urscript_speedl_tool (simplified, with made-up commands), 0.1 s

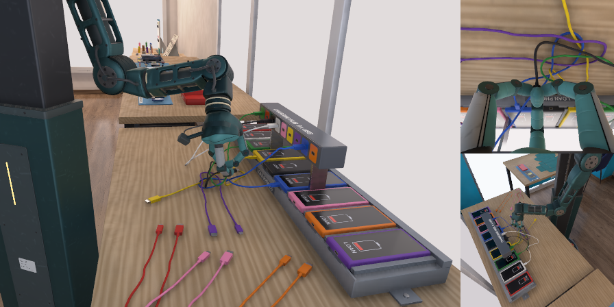R 21 352 791, 27 96 7, 25 -14 96, 11, tips 0 -15 137, 13 7 137, 10 -6 124. Base. Camera 412, 2 36 93, 100 -4 0

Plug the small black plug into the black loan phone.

speedl(in_tool([-0.041, 0.057, 0.063, 0.07, 0.20, 0.01]), a=5)
rq_move(255)
set_thumb([0.000, 0.000, 0.000])
set_index([0.000, 0.000, 0.000])
set_middle([0.000, 0.000, 0.000])
set_base([0.000, 0.000, 0.00])
